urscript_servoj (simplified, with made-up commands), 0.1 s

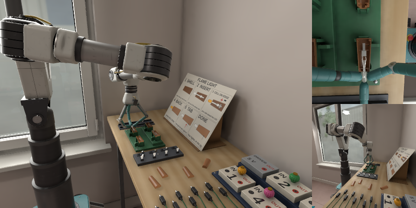R joints 83 22 -109 122 74 -79 -46, 397 19 13, -4 -6 -100, -86 50 0, 10, tips 0 -11 167, 10 6 167, -10 6 167. Torso joints 362. Base. Camera 169 -924 492, 34 88 -33, 93 -36 0
servoj([1.4452, 0.3763, -1.8980, 2.1250, 1.2837, -1.3855, -0.8083])
rq_move(241)
set_thumb([0.000, -0.011, 0.167])
set_index([0.010, 0.006, 0.167])
set_middle([-0.010, 0.006, 0.167])
set_torso([0.362])
set_base([0.000, 0.000, 0.0000])

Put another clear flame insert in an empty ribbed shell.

servoj([1.4406, 0.3742, -1.9010, 2.1192, 1.2785, -1.3824, -0.8100])
rq_move(242)
set_thumb([0.000, -0.010, 0.167])
set_index([0.010, 0.005, 0.167])
set_middle([-0.010, 0.005, 0.167])
set_base([0.000, 0.000, -0.0001])
